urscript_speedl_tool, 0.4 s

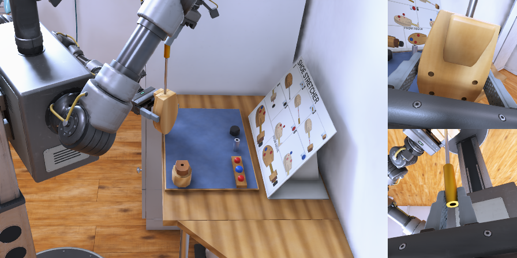R -37 668 1296, -46 87 -16, 41 5 -91, 16. L -35 934 1297, 78 1 -63, -63 -1 -78, 88. Base. Camera 1057, 4 61 79, 100 -6 0

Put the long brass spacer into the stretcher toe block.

speedl(in_tool([0.013, 0.001, 0.024, 0.01, 0.00, 0.00]), a=5) # right
rq_move(255) # right
speedl(in_tool([0.000, 0.000, 0.000, 0.00, 0.00, 0.00]), a=5) # left
rq_move(75) # left
set_base([0.000, 0.000, 0.000])
